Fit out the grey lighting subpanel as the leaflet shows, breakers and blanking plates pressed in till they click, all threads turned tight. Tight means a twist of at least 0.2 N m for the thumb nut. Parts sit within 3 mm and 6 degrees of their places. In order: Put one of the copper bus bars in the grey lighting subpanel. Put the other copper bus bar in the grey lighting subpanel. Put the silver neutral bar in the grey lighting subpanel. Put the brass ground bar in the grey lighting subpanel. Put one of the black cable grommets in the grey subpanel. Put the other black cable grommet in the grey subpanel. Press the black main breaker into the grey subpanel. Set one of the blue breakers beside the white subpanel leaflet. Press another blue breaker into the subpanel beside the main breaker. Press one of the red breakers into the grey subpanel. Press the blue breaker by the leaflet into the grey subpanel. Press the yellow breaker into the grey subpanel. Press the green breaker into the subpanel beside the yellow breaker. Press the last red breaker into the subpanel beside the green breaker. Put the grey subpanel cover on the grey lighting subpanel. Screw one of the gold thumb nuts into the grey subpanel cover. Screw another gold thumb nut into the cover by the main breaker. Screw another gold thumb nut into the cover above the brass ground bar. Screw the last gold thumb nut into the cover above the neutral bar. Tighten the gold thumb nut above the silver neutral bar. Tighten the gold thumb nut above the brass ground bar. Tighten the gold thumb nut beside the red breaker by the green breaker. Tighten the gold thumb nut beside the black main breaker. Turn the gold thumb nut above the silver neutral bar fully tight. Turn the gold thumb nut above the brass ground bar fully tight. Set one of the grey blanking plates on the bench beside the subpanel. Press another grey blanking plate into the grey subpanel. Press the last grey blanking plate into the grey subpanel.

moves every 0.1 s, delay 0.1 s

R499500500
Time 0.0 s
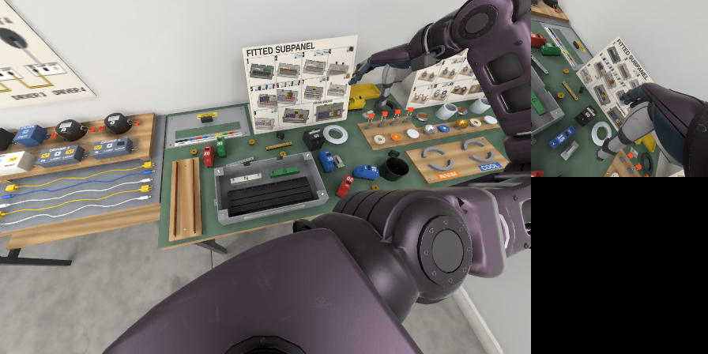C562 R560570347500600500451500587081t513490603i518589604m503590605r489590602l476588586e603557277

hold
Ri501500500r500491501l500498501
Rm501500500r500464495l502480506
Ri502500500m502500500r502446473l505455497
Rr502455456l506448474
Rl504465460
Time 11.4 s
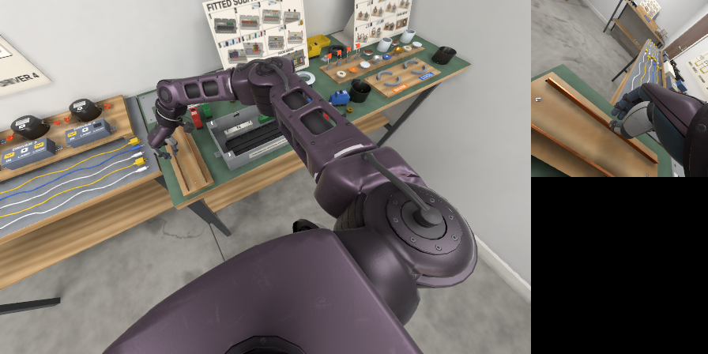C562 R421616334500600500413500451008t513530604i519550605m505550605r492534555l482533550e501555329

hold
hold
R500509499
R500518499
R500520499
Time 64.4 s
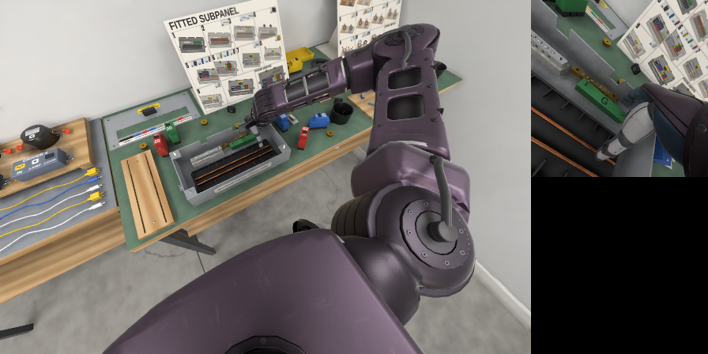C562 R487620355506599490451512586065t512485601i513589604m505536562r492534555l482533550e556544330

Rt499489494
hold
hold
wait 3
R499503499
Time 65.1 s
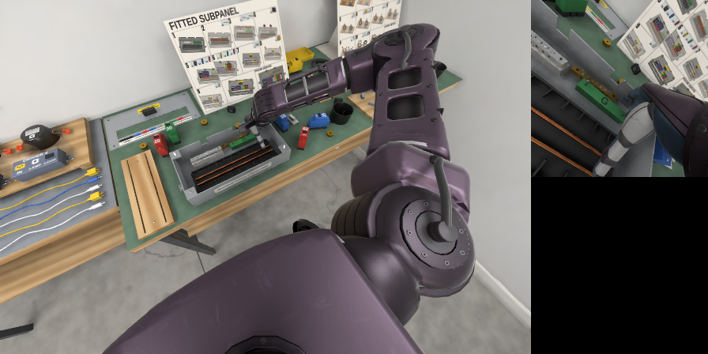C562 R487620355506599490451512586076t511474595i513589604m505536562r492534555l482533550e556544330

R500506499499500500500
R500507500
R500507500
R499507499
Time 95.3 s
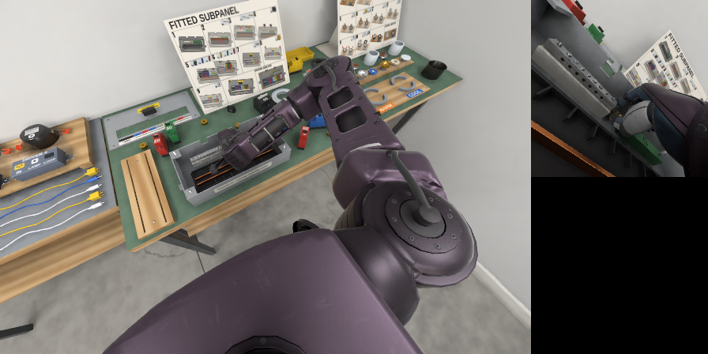C562 R463627349496595532453470583000t519538601i522560608m505537562r492533555l482533550e532558334

Rt499504501
Rt498506500i500497500
Rt497507499i500496500
Rt497507498i500495500
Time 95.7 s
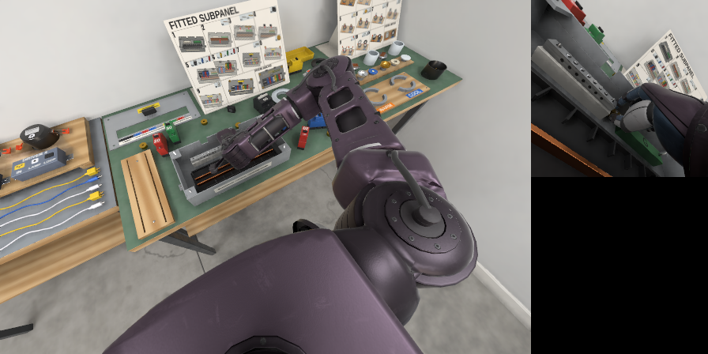C562 R463627350496595532453470583000t518541603i523561608m505537562r492534555l482533550e532558334

Rt499506497
Rt501504496
hold
R499498499
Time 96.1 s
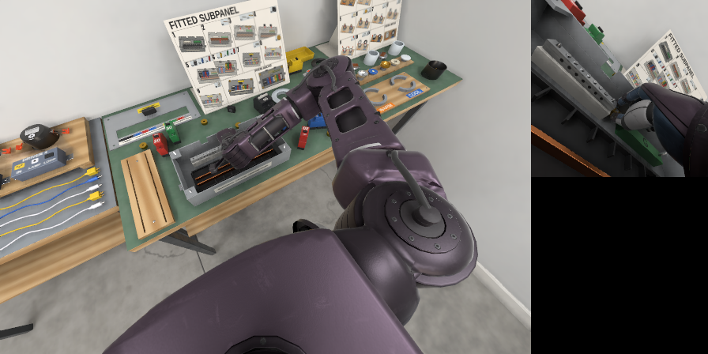C562 R463627350496595532453470583000t517542602i524562609m505537562r492534555l482533550e532558334

R499497499
R499495499t501499501
R500493499t501499502
R500492499t502499502
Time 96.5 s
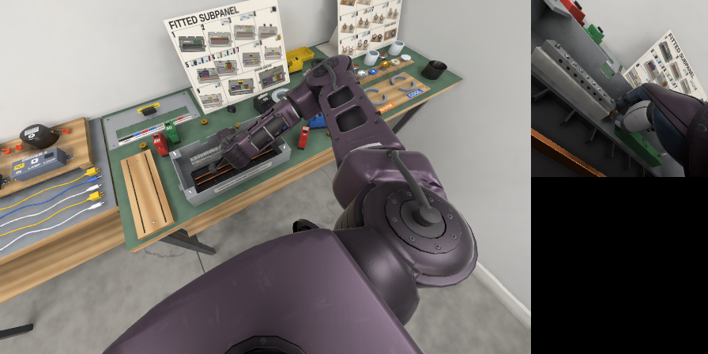C562 R463626349496595532453470583000t518539602i524560609m505537562r492534555l482533550e532557334

R500494499t502502500i500496500
Rt501505498
R500499499t500503498
Rt499501499i500499500
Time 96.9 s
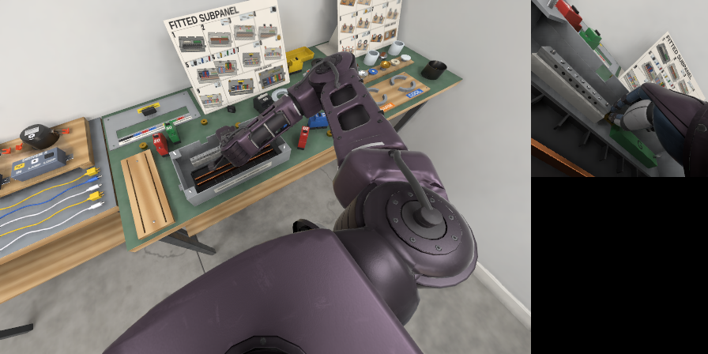C562 R463624350496595532453470583000t519541602i524556608m505537562r492534555l482533550e533556334

hold
Rt499499500
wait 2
R500492497499500500500
R501484496497500500500
R504481494492499500500
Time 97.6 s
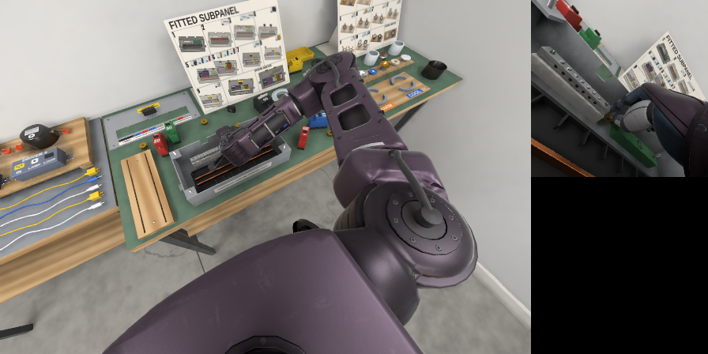C562 R463622349496595531453471583000t518541602i524555608m505537562r492534555l482533550e534555334

R506482491487498500500e517479500
R507484490485498500500e517480499
R506488491486499500500e515484499
R503493494
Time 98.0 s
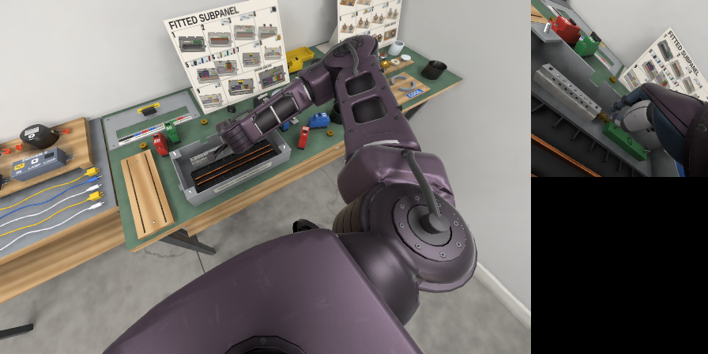C562 R466616346495599515451485586000t518541602i524555608m505537562r492534555l482533550e540547334

R501496498496500500500
R499499499499500500500
hold
hold
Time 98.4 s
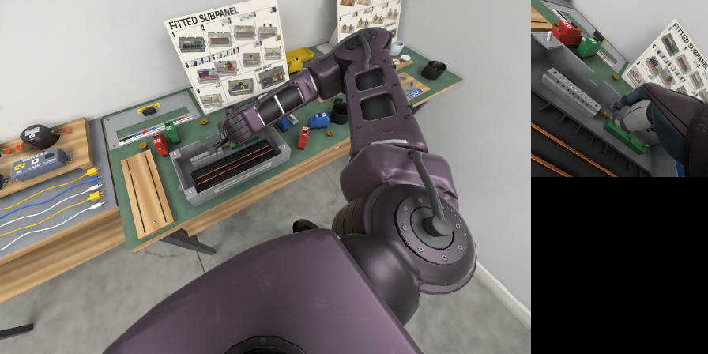C562 R466615345495599509451490587000t518541602i524555608m505537562r492534555l482533550e541547334

Rt498483503i496510500
Rt498472503i496515500
Rt499462503i496515500
Rt500464500i496513499
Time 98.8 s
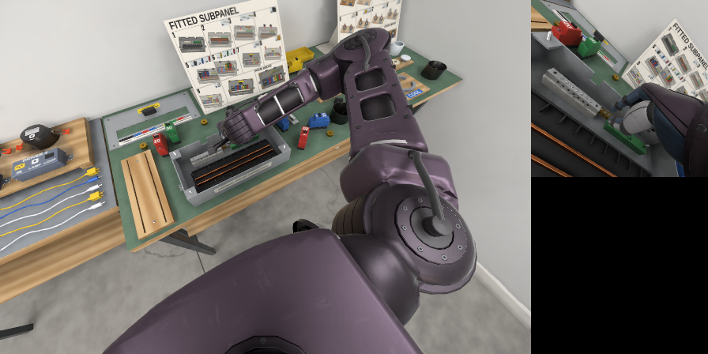C562 R466615345495599509451490587014t517523605i520563609m505537562r492534555l482533550e541547334

Rt502470497i498513498
Rt502475494i499513498
Rt501478492i500513498
Rt500484492i500513497
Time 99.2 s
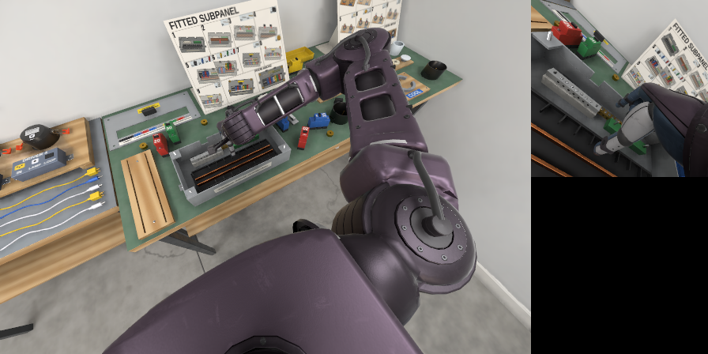C562 R466615345495599509451490587058t518486602i517576608m505537562r492534555l482533550e541547334

Ri500511497
Rt500494496
hold
Ri500503499
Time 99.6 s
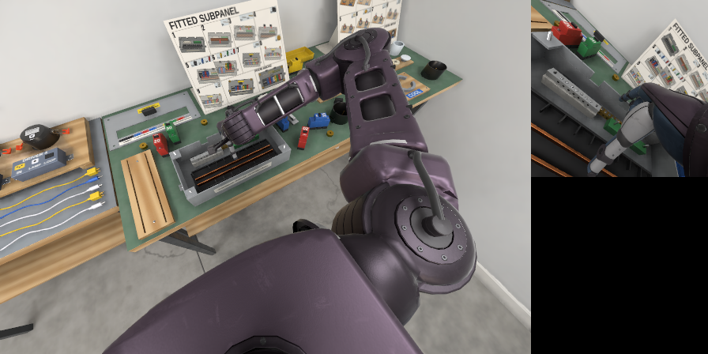C562 R466615345495599509451490587076t518473595i517587605m505537562r492534555l482533550e541547334

Ri501505498
R502499500499500499500i501507497
R506500502497500498500i501508497
R510500503496500498500i501509496
R512501504495500497500i500509496
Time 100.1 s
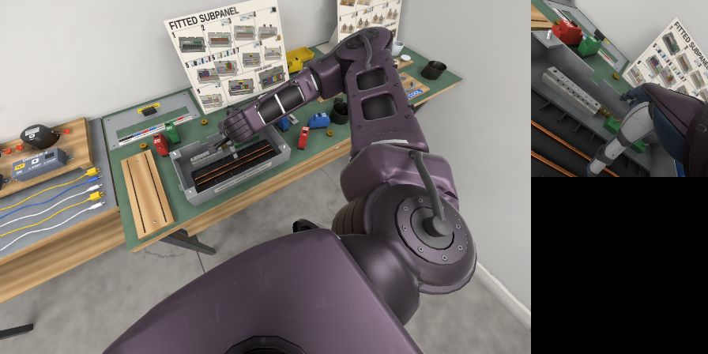C562 R468615345497600506451493587077t518473595i519589604m505537562r492534555l482533550e543546334

R512501504495500497500i498507496
R511501504495500497500i497504498
R511500503495500497500i497500499
R511500503495500496500i498496501
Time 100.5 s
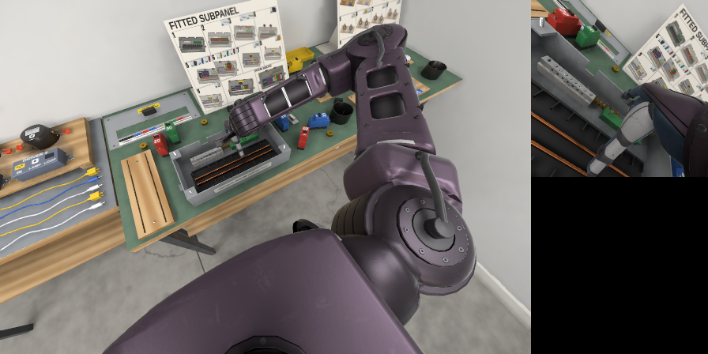C562 R473616346500600499451501587079t518473595i517593602m505537562r492534555l482533550e547544333

R512501503495500496500i501496502
R512501503495500497500
R511501503494500497500e506493498
R511500503494501497500
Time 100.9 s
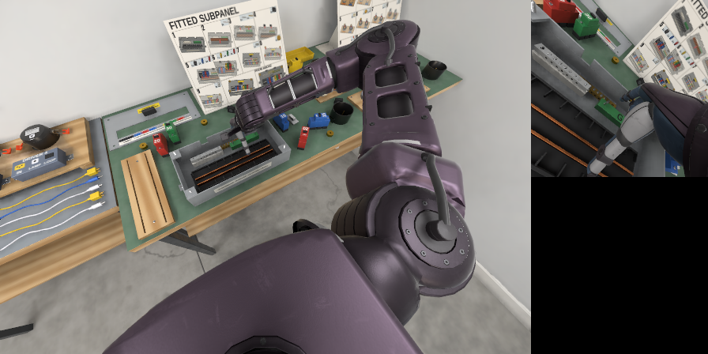C562 R478616348505600492451509587077t518473595i517588604m505537562r492534555l482533550e550543332

R508500502496500498500i501501500
R504500500
hold
hold
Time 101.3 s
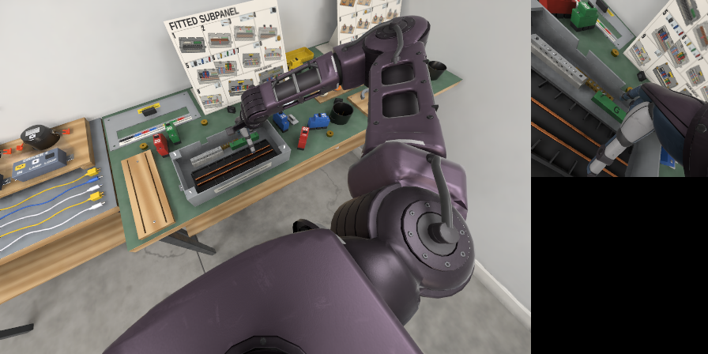C562 R481617349507599487451515586077t518473595i518589604m505537562r492534555l482533550e551542331

hold
R500507500501500496500
R500515501501499493500
R499519501501499493500
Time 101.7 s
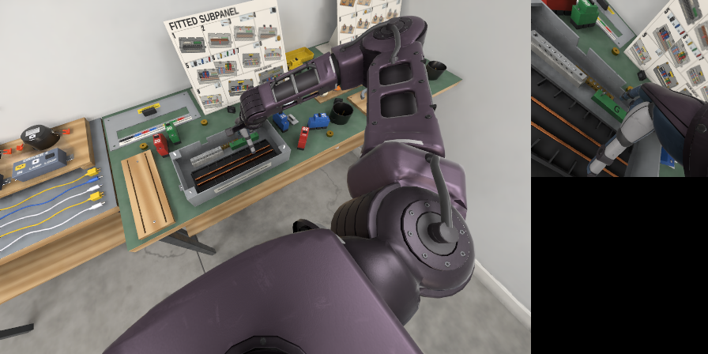C562 R481619349511599488451516586077t518473595i518589604m505537562r492534555l482533550e549543332

R498516501502499495500
R496511497
R493506495
R490502493
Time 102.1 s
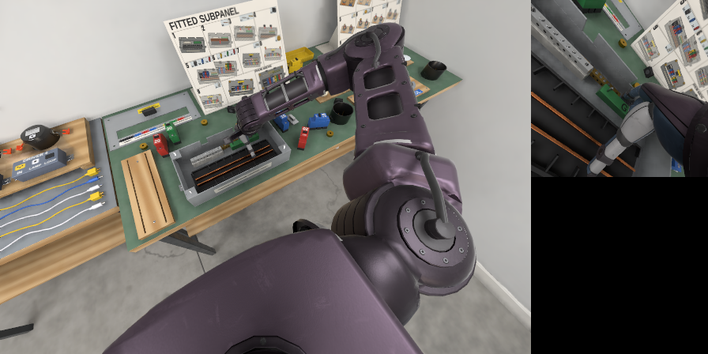C562 R480624349516598489451517586077t518473595i518589604m505537562r492534555l482533550e544545333

R488500492
R487499491
R487499491i500499500
R487499491i500498501
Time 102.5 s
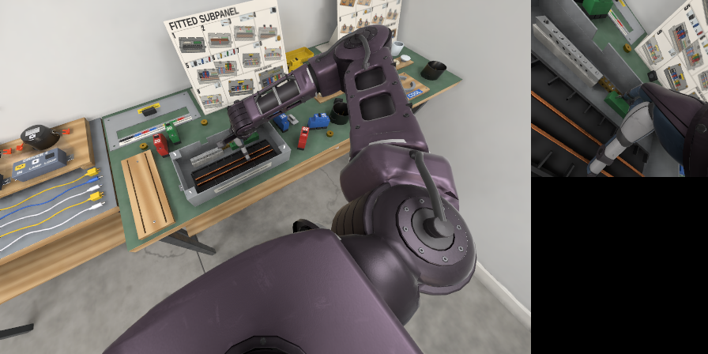C562 R475625346516598490452517586077t518473595i518589604m505537562r492534555l482533550e540546334

R488500492i500497501
R491500493i501494502
R494500495i501494502
Ri501494502e495496500
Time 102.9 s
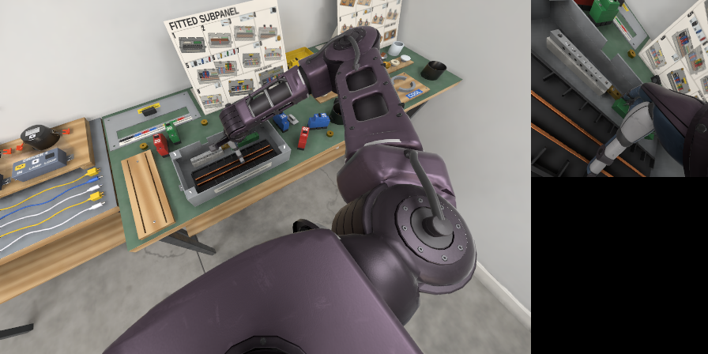C562 R471624344516598490452517586076t518473595i517587605m505537562r492534555l482533550e536547335

R498500497i501495501
Ri502498501
Ri502501499
Ri503505498
R500500497i503509496
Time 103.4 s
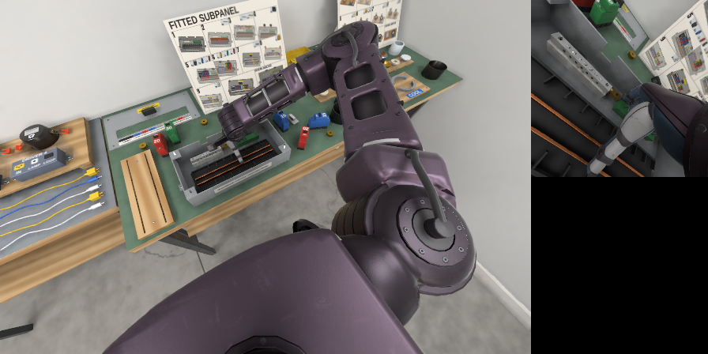C562 R471624344516598490452517586076t518473595i518586605m505537562r492534555l482533550e535545334

Ri503511495
Ri502510495
Ri500507497
Ri498499500
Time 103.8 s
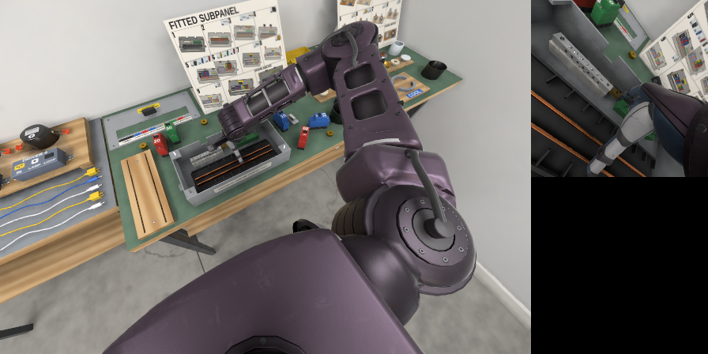C562 R471624343516598490452517586080t518473595i520594602m505537562r492534555l482533550e535545335

R500500499i498496502
R500498500501500500500i499494502
R500495500502500501500i499496502
R497494501503500502500
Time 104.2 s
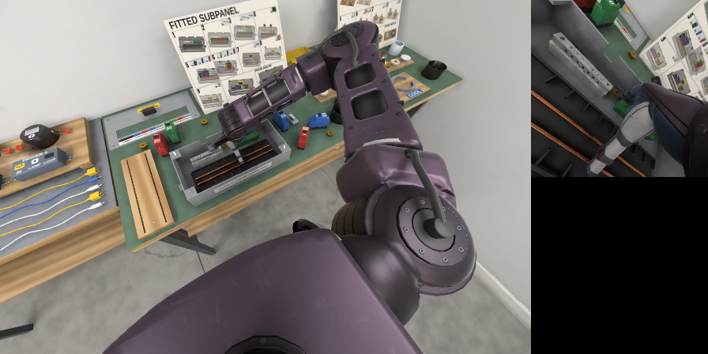C562 R471624344516598490451516586078t518473595i518590604m505537562r492534555l482533550e536545335

R493495500503500502500
R490498499
R490500498
R494503499
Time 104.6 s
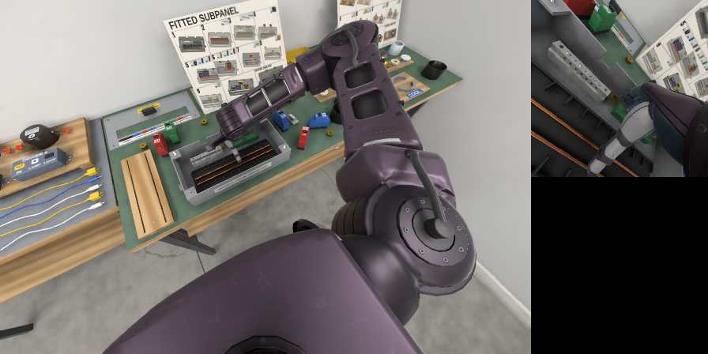C562 R468622344514599493451513586077t518473595i517589604m505537562r492534555l482533550e534545335

R498504499
R500503498
R501502497
R501501496
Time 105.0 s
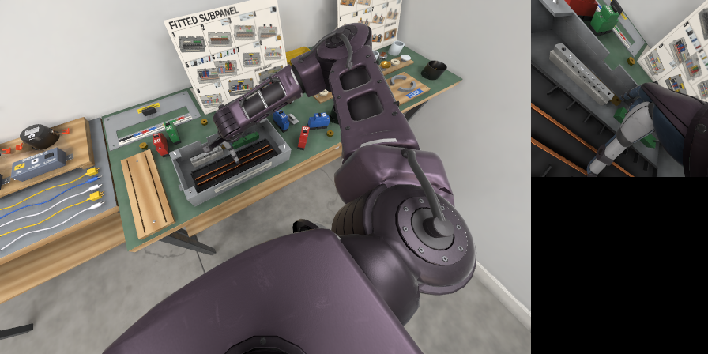C562 R467623344513599493451512586078t518473595i517590604m505537562r492534555l482533550e533546335

R501501496i501498501
R501501497i501497501
R501501497i501496501
R501500497i501494502
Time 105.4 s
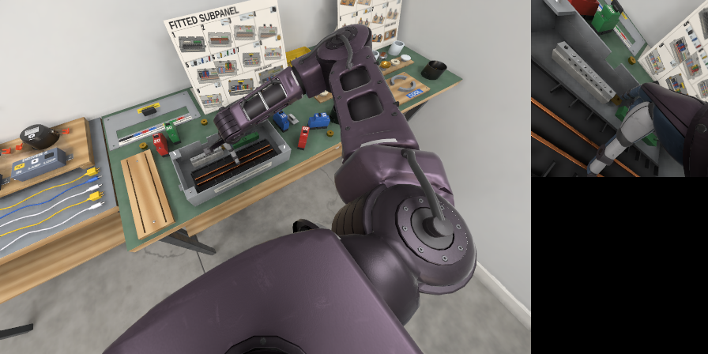C562 R468624343513599493451512586078t518473595i518590604m505537562r492534555l482533550e534546335

Ri501494502
R499499499i500492503
R499496500i500491503
R499491499i499489503
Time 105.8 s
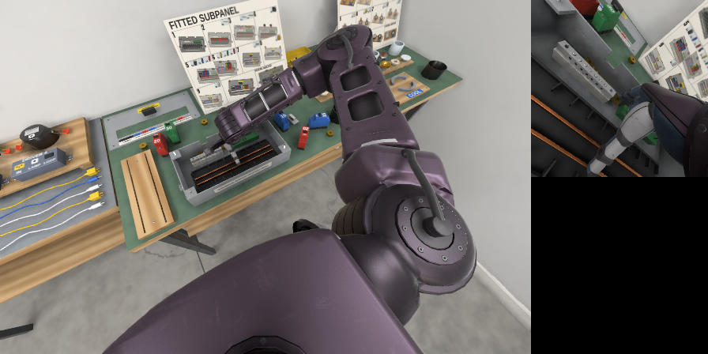C562 R468624343513599493451512586077t518473595i518588605m505537562r492534555l482533550e534546335

R501486497i499493502
R501482496i499501499
R501482496i500508497
R500488498i500509497
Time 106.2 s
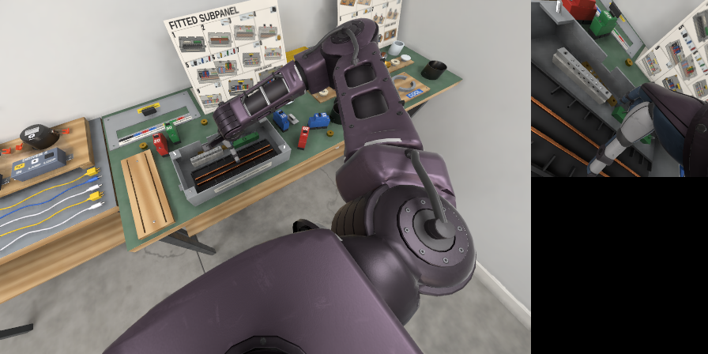C562 R468618342513599493451512586073t518473595i517581607m505537562r492534555l482533550e535542335

hold
hold
hold
hold
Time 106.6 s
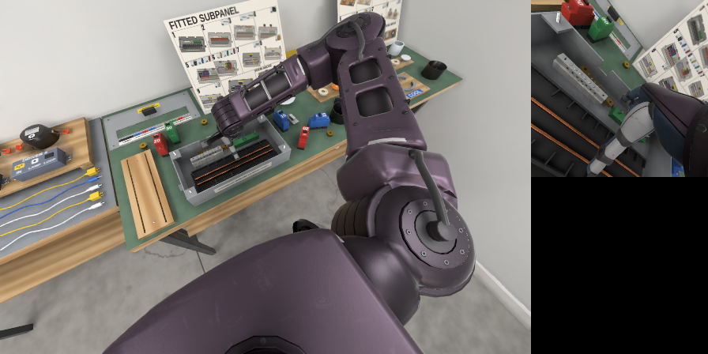C562 R468616342513599493451513586075t518473595i517585605m505537562r492534555l482533550e536542335

R499498499501501502500t495521509i496492500
R498497499502502504500t494528509i495488500e500498499
R497496500503503505500i496489500
R496496500504504505500t498516503i499491500
R496495501504504505500i500490500
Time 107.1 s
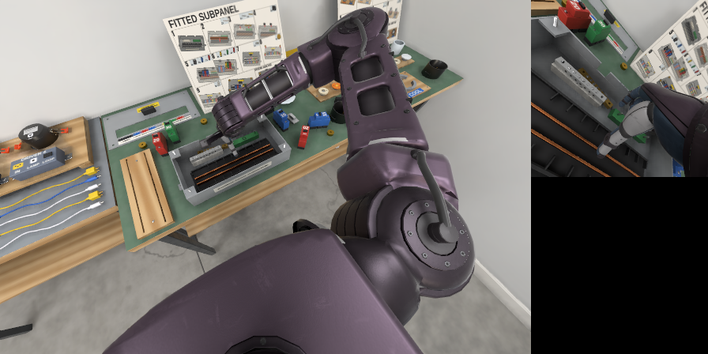C562 R467614343508600496453507588045t513498604i512574606m505537562r492534555l482533550e536540334

R496497501504503505500i500490499
R497497501505503505500t500503498i500490499
R497497501505503505500t500507499i500488500
R497498501505503504500t500509499i500489500
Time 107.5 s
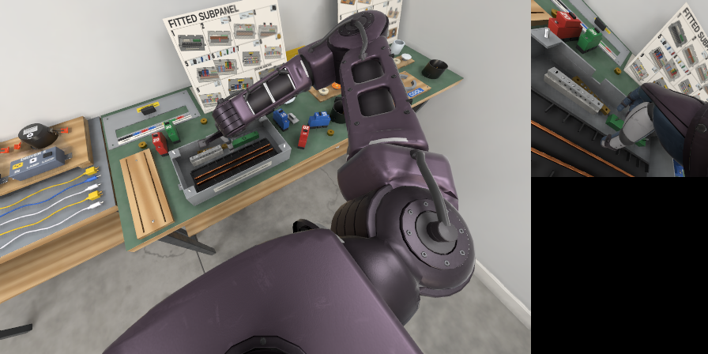C562 R466613344501600502457499590032t513505605i513563605m505537562r492534555l482533550e537542334

R496499502505503504500t500511500i500496500
R496499502506503503500t500512500i500496500
R496499502506503503500t500511500
R497500502506503503500t500505500i500499500
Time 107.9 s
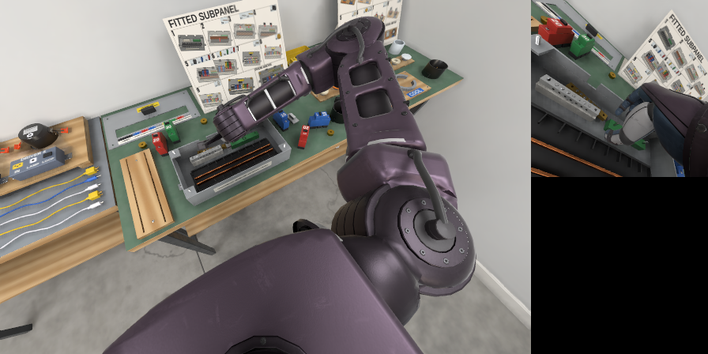C562 R465612345496599509461490592016t513518605i513555605m505537562r492534555l482533550e536544335

R497500502506504503500t501510497i502487496m500500499r500500499l500500499
R497500502506504503500t500504500i500499500m500500501r500500501l501500500
R496500503507503502500t500510498i501490497m500500499r500500499
R496500503507503502500t502519493i503484492m500500498r500500498l500500498
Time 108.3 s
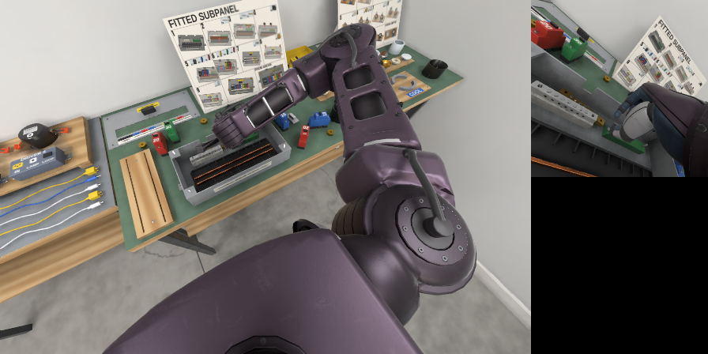C562 R463612347493598518467481592004t513526603i514548604m505537562r492533555l482533550e534546335

R497500502506503502500t499499501i499505501m500500501r499500500l500499500
R497500502505503502500t499494502m500500501r500500501l500500501e490498500
R498501501504502501500e489491501
Rt500496501
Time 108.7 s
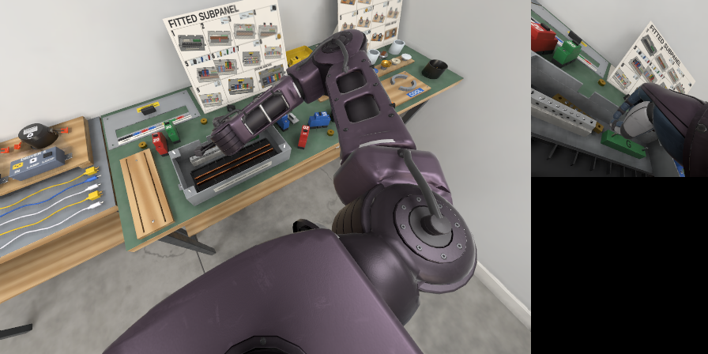C562 R462614348491596526471473592003t512528604i513550605m505537562r492533555l482533550e530547335

hold
R500499499
hold
hold
